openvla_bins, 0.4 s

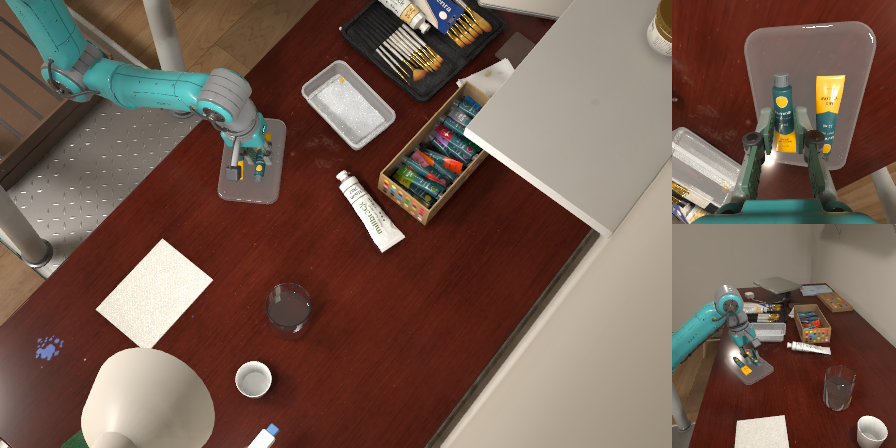R -145 -129 1819, 18 37 91, -98 -3 21, 21. Camera 1692, 3 -35 -93

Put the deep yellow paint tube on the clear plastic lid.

128 128 129 129 128 128 85
